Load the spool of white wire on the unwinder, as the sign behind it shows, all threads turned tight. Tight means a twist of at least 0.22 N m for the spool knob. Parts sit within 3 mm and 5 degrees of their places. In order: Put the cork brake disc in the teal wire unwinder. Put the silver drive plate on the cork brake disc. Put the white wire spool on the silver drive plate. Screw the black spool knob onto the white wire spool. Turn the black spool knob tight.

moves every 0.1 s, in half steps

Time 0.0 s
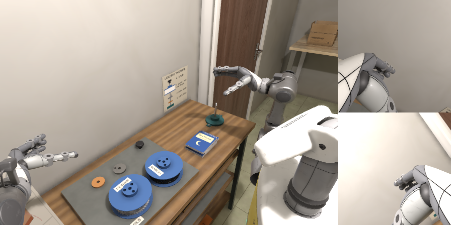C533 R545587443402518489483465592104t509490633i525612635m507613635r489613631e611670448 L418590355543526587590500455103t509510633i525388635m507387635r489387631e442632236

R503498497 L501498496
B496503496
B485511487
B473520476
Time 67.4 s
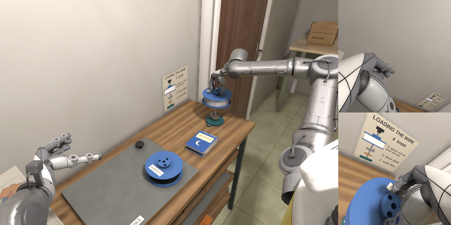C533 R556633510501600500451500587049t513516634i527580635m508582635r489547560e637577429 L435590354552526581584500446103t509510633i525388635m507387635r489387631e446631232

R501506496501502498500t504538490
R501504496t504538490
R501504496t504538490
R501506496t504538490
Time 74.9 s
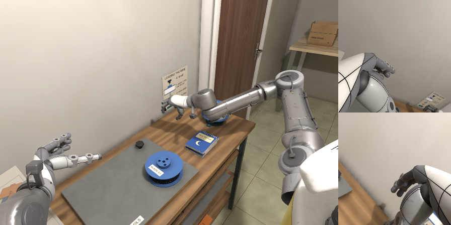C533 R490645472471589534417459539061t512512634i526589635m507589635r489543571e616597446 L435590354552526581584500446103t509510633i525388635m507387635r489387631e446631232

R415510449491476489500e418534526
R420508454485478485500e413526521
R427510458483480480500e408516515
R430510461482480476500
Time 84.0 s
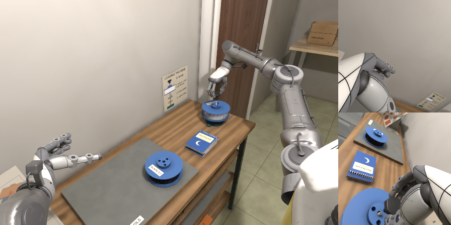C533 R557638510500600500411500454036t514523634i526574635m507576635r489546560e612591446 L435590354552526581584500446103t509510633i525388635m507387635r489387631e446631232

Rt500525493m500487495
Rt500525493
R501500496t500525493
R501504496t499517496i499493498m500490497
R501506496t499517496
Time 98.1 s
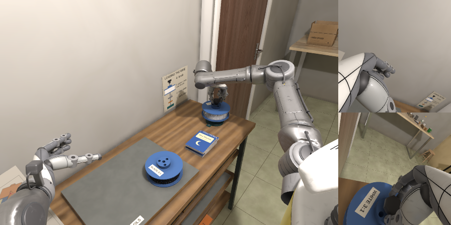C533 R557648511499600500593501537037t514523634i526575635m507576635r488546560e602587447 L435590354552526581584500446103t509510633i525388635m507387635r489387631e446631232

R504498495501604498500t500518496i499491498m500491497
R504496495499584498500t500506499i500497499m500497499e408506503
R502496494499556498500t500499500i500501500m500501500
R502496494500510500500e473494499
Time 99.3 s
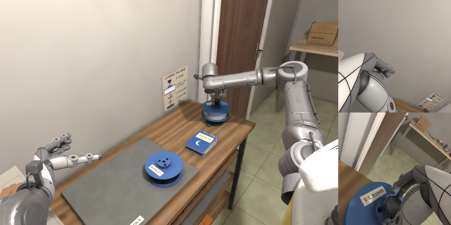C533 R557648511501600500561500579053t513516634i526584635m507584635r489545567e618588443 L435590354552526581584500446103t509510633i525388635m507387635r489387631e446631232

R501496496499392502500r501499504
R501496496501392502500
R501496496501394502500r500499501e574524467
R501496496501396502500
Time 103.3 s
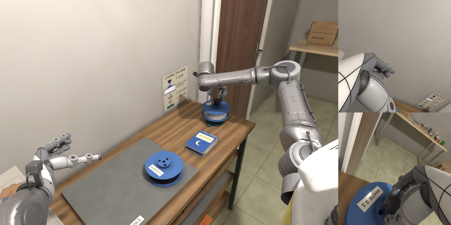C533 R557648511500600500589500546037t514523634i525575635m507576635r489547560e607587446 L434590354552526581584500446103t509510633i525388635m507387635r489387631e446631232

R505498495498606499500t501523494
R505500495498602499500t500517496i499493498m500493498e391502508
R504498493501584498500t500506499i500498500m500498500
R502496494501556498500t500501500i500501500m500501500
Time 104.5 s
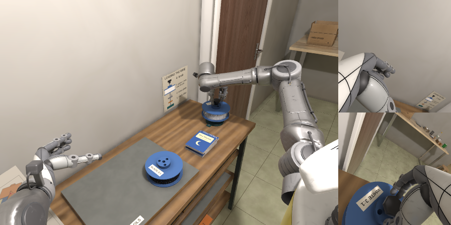C533 R557648511501600499576500565052t513516634i526583635m507584635r489544566e612587445 L435590354552526581584500446103t509510633i525388635m507387635r489387631e446631232

R499496496501392502500t500501500
R499496496501390502500r500500503
R499496496501390502500
R499496496501392502500e574522467
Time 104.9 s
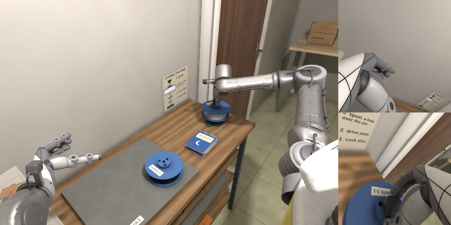C533 R557649510502600499507501600052t513517634i526584635m507584635r489543571e632590438 L435590354552526581584500446103t509510633i525388635m507387635r489387631e446631232

R499494496501396504500
R499494496501400504500
R503496497501408502500
R501494498501416502500
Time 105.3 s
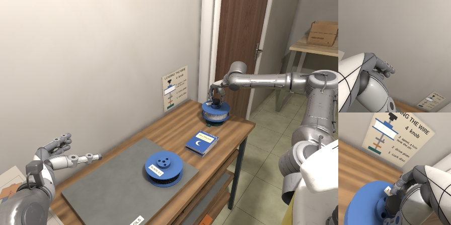C533 R557649510501600499439501579051t513517634i526584635m507584635r489543571e641593433 L435590354552526581584500446103t509510633i525388635m507387635r489387631e446631232

R501494498501420502500e487504509
R502494499501422502500
R502494499499422502500
R501494498499420502500
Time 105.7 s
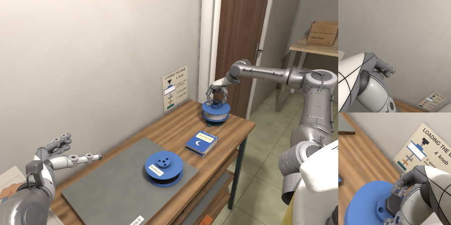C533 R557649510501600500408501539051t513517634i526584635m507584635r489543571e636593436 L435590354552526581584500446103t509510633i525388635m507387635r489387631e446631232

R499494496500416500500
R501494496500414500500t500502500i500499500m500499500
R501494498499426502500t501505500i500495500m500495500
R499494498499444502500t501508500i500492500m500492500
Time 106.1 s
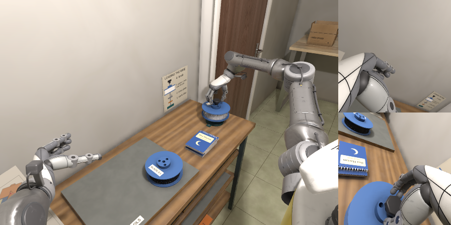C533 R557648510500600500404500474048t513519634i526583635m507583635r489543571e618587443 L435590354552526581584500446103t509510633i525388635m507387635r489387631e446631232

R499496496500470500500t502510500i500490500m500490500
R501496496500490500500t500502500i500501500m500501500
Rt500509498i499500499m500500499r500500498
Rt501517496i499496499m499495497r500500497
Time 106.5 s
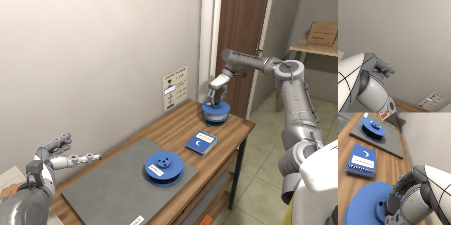C533 R557648510499600500408499461040t514522634i526578635m507579635r489543570e612586444 L435590354552526581584500446103t509510633i525388635m507387635r489387631e446631232

R499498496501504498500t502521495i499492499m499492498r500500497
R499498496501522498500t501520495m500492498r500500497
R501498496501544498500t502523495i499491499m500490498r500500497
R501498496500566500500t502523494i499491498r500500497
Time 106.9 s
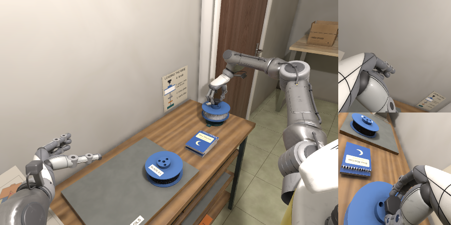C533 R557648510501600500403501476037t514524634i525576635m507577634r489543566e619587443 L435590354552526581584500446103t509510633i525388635m507387635r489387631e446632232

R501498498502582501500t502523495r500501497
R501498498502586501500t501522495r500501497
R501498498502582501500t501522494r500501497
R499498498502578501500t501522494
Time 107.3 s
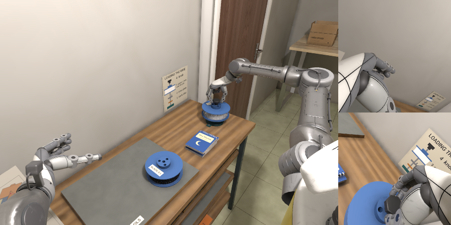C533 R557648510501600499406501535037t514524634i525576635m507577635r489544562e636592436 L435590354552526581584500446103t509510633i525388635m507387635r489387631e446632232

R499498498502576501500t501522494r500501498
R501498498504578501500t501522494
R501498498504580501500t501522494r500502499
R501498498502586501500t501522494
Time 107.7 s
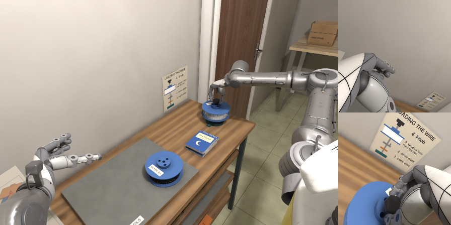C533 R557648510501600500435501576037t514524634i526576635m507577635r489545561e641591433 L435590354552526581584500446103t509510633i525388635m507387635r489387631e446631232

R501498498500594500500t501522495
R502498499500600500500t501521495
R502498499502604501500t501521495m500489497
R502498499501606498500t501522494
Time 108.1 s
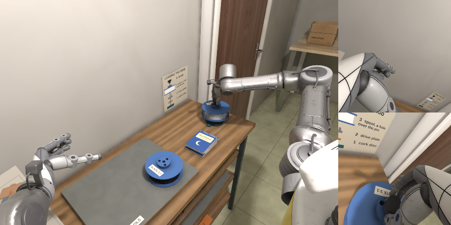C533 R557648510500600500509500600037t514524634i526576635m507577635r489547560e632589437 L435590354552526581584500446103t509510633i525388635m507387635r489387631e446631232

R504498499501608498500t501522494
R504498499501608498500t501522494e396490537
R505498497499606498500t501522494m499490497
R505498497499606498500t501522494
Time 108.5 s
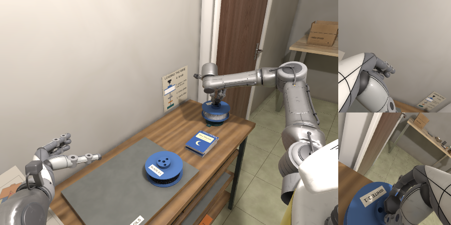C533 R557648511500600500578500563037t514524634i526576635m507577635r489547560e612587445 L434590354552526581584500446103t509510633i525388635m507387635r489387631e446631232

R505498497501608498500t501522494e388496520
R505498495501608498500t501522494
R506498493500602500500t501517496i499493499m500493498e393502511
R504498493500584500500t500506499i500498500m500498500e410504503
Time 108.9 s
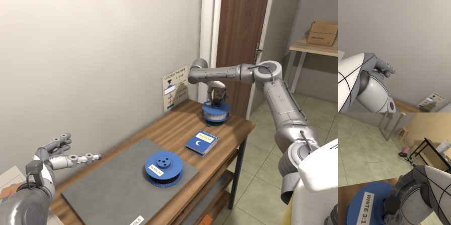C533 R557648511500600500599500489037t514523634i526575635m507576635r489547560e591587448 L435590354552526581584500446103t509510633i525388635m507387635r489387631e446631232

R502496494500556500500t500501500i500501500m500501500e433508502
R504498495500510500500t500501500i500502500m500501500
R503498497500464500500t500501500m500502500
R503498497500426500500t500500499i500502500
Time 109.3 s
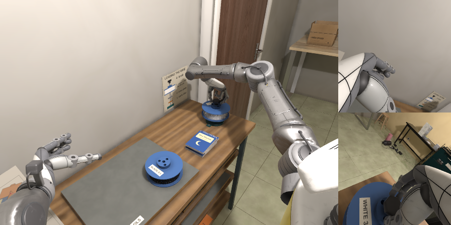C533 R558648511500600500597500476041t514521634i526577635m507578635r489547560e588587448 L435590354552526581584500446103t509510633i525388635m507387635r489387631e446631232

R501498498500402500500t500499500i500503500m500504500
R501496498502394501500t499496500i500506500m500506500r500499503
R499496498501392502500t499495500r500497506
R499498498499390502500t500497500i500504500r500497507
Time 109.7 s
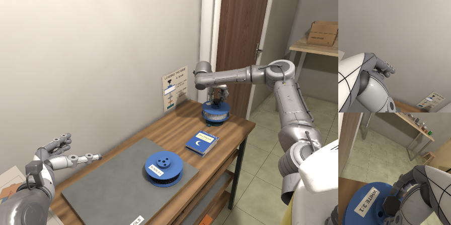C533 R558648511501600500588500548050t513517634i526582635m507584635r489545563e607586446 L435590354552526581584500446103t509510633i525388635m507387635r489387631e446631232

R499498498499390502500t500499500r500498507
R497496495501390502500t500501500
R498496493501390502500r500500503
R500496494501388502500
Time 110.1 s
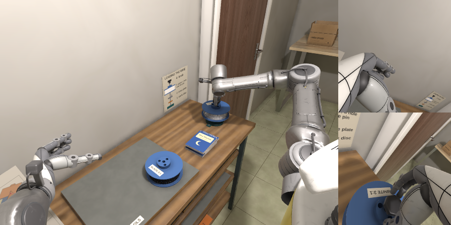C533 R557649510501600499527501596052t513516634i526584635m507584635r489543570e628589440 L435590354552526581584500446103t509510633i525388635m507387635r489387631e446631232

R499496496501390502500r500500501e574522467
R499494496501394502500
R499494496501400504500
R501496496501408504500
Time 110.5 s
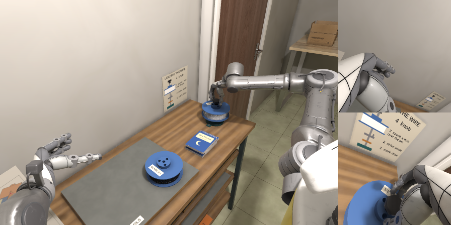C533 R557649510502600499452502588052t513517634i526584635m507584635r489543571e640593434 L435590354552526581584500446103t509510633i525388635m507387635r489387631e446631232

R499494498501414502500
R499492498501420502500e487504509
R501494498501422502500e475502516
R501496496501422502500
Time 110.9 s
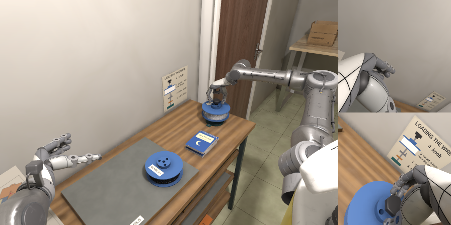C533 R557649510501600500411501545052t513517634i526584635m507584635r489543571e638594435 L435590354552526581584500446103t509510633i525388635m507387635r489387631e446631232

R501496496499420502500
R501494496500416500500
R501492498500414500500t500502500i500499500m500499500
R499492498499428502500t501505500i500495500m500495500
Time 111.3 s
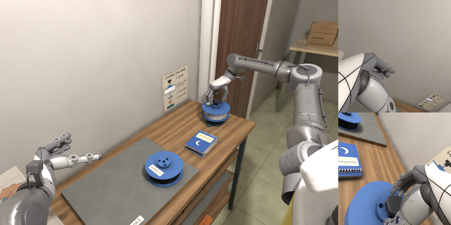C533 R558649510501600500401501486051t513517634i526584635m507584635r489543571e623588441 L435590354552526581584500446103t509510633i525388635m507387635r489387631e446631232

R499494498499444502500t501508500i500492500m500492500
R501498496500468500500t502510500i500490500m500490500
Rt500501500i500501500m500501500
Rt500508498i499501500m500500499r500500498
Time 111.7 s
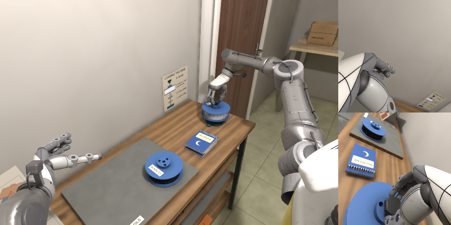C533 R557648510499600500408499460039t514521634i526576635m507577635r489543571e612586444 L435590354552526581584500446103t509510633i525388635m507387635r489387631e446631232

Rt501517496i499497499m500496498r500500497
R501498496501504498500t502522494i499492498m500492497r500500497
R499498496501522498500t501520495r500500497
R499498496500544500500t502523494i499491498m499490497r500500497
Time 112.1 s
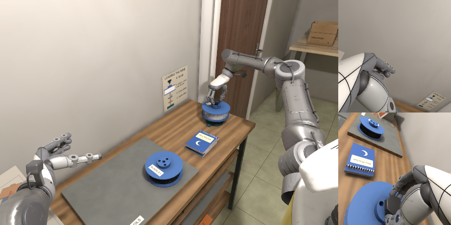C533 R557649510500600500406500467037t514524633i525576634m507577634r489543568e614586444 L435590354552526581584500446103t509510633i525388635m507387635r489387631e446631232

R501498496502566501500t502523495m499490498r500500497
R501498496502582501500t502523495r500501497
R501498496502586501500t502522495r500501497
R499498498502582501500t501522494r500501497
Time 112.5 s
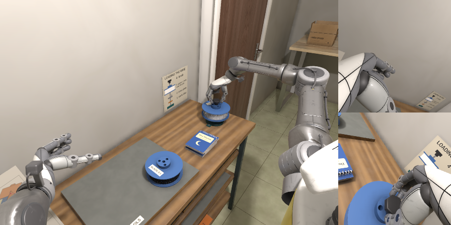C533 R557648510501600499402501521036t514525634i525577635m506578635r489544564e633591437 L435590354552526581584500446103t509510633i525388635m507387635r489387631e446632232

R499498498502578501500t501521494i499490498m500489497
R499498498501576502500t501522494r500501498
R499498498503578503500t501522494
R501498498502580501500t501522494r500501499
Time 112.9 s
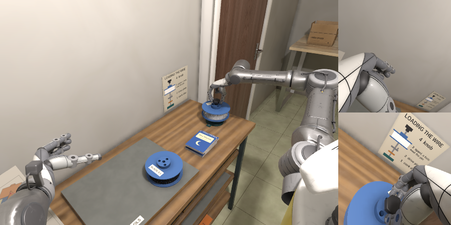C533 R557648510501600499429501571036t514524634i526576635m507577635r489545561e641592433 L435590354552526581584500446103t509510633i525388635m507387635r489387631e446632232

R501498498502586501500t501522494r500501499
R501498498502594501500t501521495
R501498498502600501500t501521495
R502498499501604498500t501521495
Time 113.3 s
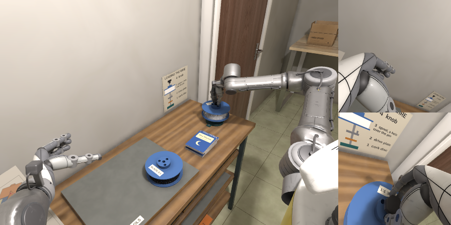C533 R557648510499600499490500599036t514525634i526576635m507577635r489546560e636590436 L435590354552526581584500446103t509510633i525388635m507387635r489387631e446631232

R502498499501606498500t501522494
R502498499501608498500t501521494
R504498499501608498500t501522494e396488537
R504498499501606498500t501522494
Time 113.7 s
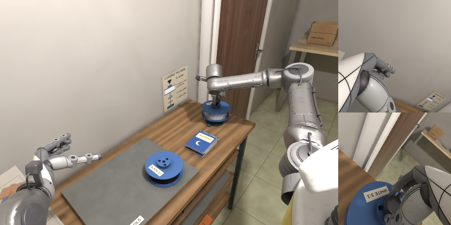C533 R557649511499600500564501577036t514524634i526576635m507577635r489546560e618588443 L435590354552526581584500446103t509510633i525388635m507387635r489387631e446631232

R505498497501606498500t501522494
R505498495499608498500t501523494i499492498
R505498495499606498500t501523494e389504516
R505498495499602498500t501517496i499494499m500493498e392502507
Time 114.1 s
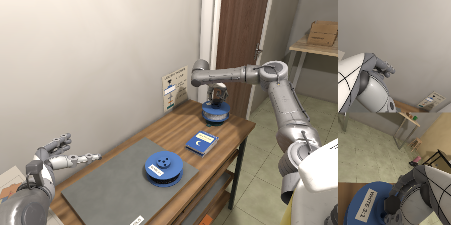C533 R557649511500600500600500508036t514524634i526575635m507576635r489546560e597587448 L435590354552526581584500446103t509510633i525388635m507387635r489387631e446631232

R504498495501584498500t500506499i499498500m500498500
R504498495501558498500t500501500i500501500m500501500e434506498
R504498495500510500500t500499500i500501500
R501498496500464500500i500502500m500501500
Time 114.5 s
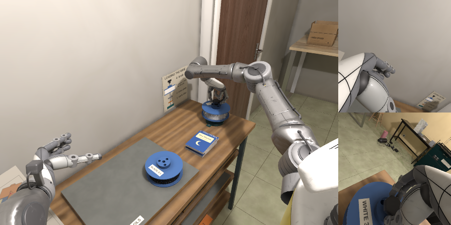C533 R557649510500600499595500468040t514521634i526577635m507577635r489546560e585587448 L435590354552526581584500446103t509510633i525388635m507387635r489387631e446631232

R503498497500426500500m500501500
R502498499502404501500t500499500i500503500m500504500
R501496498501394502500t499496500i500506500m500506500r500499503
R499496498499390502500r500498506
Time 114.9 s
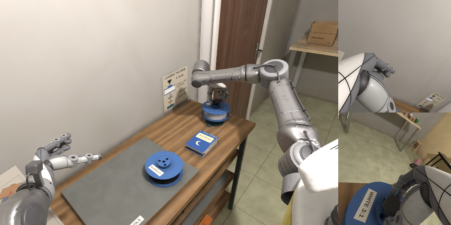C533 R558649511501600500595500530046t513519634i526580635m507581635r489546561e602586447 L435590354552526581584500446103t509510633i525388635m507387635r489387631e446631232

R499496498499390502500r500498508
R499498498501390502500i500502500m500502500r500498507
R497498495501390502500r500499505
R497496495501390502500t500501500
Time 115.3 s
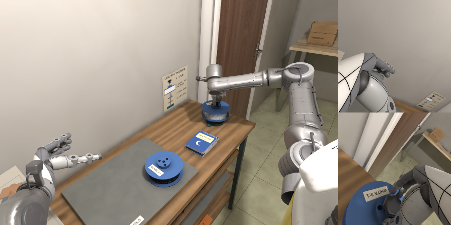C533 R557649511501600499554500584052t513516634i526584635m507584635r489543569e623588442 L435590354552526581584500446103t509510633i525388635m507387635r489387631e446631232

R499494496501390502500e585520466
R499494496501390502500r500500501
R499496496501394502500
R501496496501400502500
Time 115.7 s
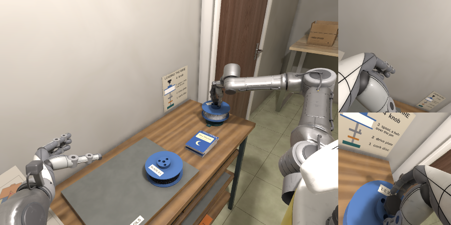C533 R557649510502600499468501595051t513517634i526584635m507585635r489543571e638592435 L435590354552526581584500446103t509510633i525388635m507387635r489387631e446631232

R499494496501408504500
R499494496501416504500e502508501
R501494498501420502500
R502494499501422502500
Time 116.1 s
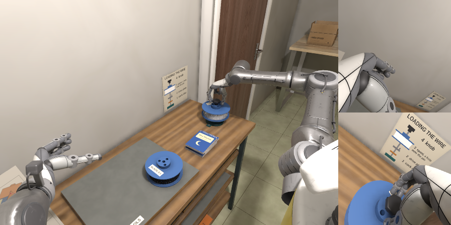C533 R557649510501600499418501557051t513517634i526584635m507585635r489543571e640593434 L435590354552526581584500446103t509510633i525388635m507387635r489387631e446632232

R501496496501422502500
R501496496499420502500
R501494498500416500500
R501492498500416500500t500502500i500499500m500499500
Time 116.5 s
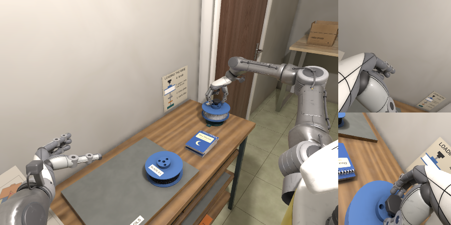C533 R558649510501600500400501502051t513517634i526584635m507585635r489543571e628590439 L435590354552526581584500446103t509510633i525388635m507387635r489387631e446631232

R499492498500428500500t501505500i500495500m500495500
R499496496499444502500t501508500i500492500m500492500
R501498496500468500500t502510500i500490500m500490500
R501498496t500501499i500501500m500501500
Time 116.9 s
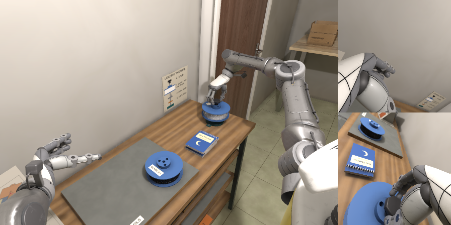C533 R557649510499600500408499461039t514522634i526576635m507578635r489543571e613586444 L435590354552526581584500446103t509510633i525388635m507387635r489387631e446631232

Rt500508498i499501500m499500499r500500498
Rt501517496i499497499m499496498r500500497
R501498498500504500500t502522495i499492498m499492497r500500497
R499496496500520500500t501521495m500492498r500500497
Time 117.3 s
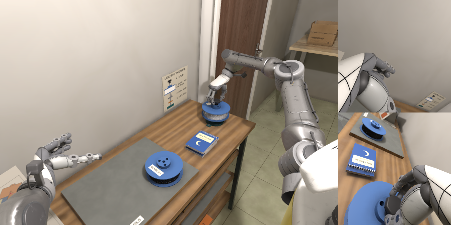C533 R557649510500600500408500462038t514524633i525577635m506578634r489543569e613586444 L435590354552526581584500446103t509510633i525388635m507387635r489387631e446631232

R499496496501544498500t502522495i499491499m500490498r500500497
R501498496501568498500t502522495i499491499r500500497
R501498498502582501500t502522495r500500497
R501498498502586501500t502522495r500501497
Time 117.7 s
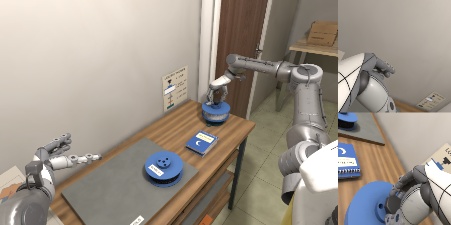C533 R557649510501600499400501505037t514524634i526576635m507578635r489543565e629590439 L435590354552526581584500446103t509510633i525388635m507387635r489387631e446632232

R499498498502582501500t501522495r500501497
R499498498503578503500t501521494
R499498498503576503500t501522494r500501498
R501498498502576501500t501522494
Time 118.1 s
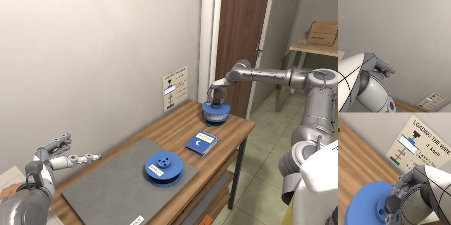C533 R557649510501600499420501560037t514525634i526576635m507578635r489544562e640592434 L435590354552526581584500446103t509510633i525388635m507387635r489387631e446632232

R500498500502580501500t501522494r500501499
R500498500502586501500t501521495r500502499e487500509
R501498498502592501500t501522494
R502498501502600501500t501521495
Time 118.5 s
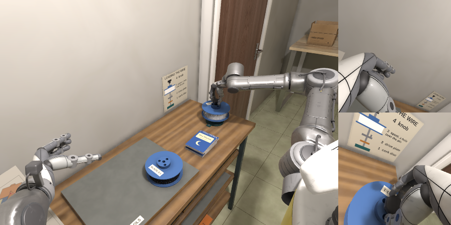C533 R557649510500600500471500596037t514525634i526576635m507578635r489547560e638591434 L435590354552526581584500446103t509510633i525388635m507387635r489387631e446631232

R502498501501606498500t501521495
R502498499501608498500t501522494
R504498499501608498500t501522494
R504498499501606498500t501522494
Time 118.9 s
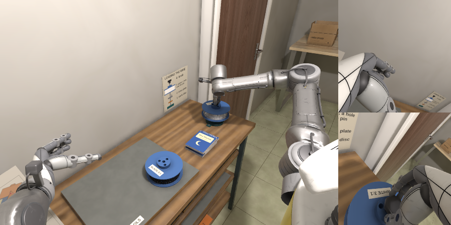C533 R557649511499600500547500588037t514524634i526576635m507577635r489547560e623589442 L434590354552526581584500446103t509510633i525388635m507387635r489387631e446631232

R505498497499606498500t502522494
R507498498499608498500t502522494e389490524
R507498496499608498500t502522494
R505498495501608498500t502523494
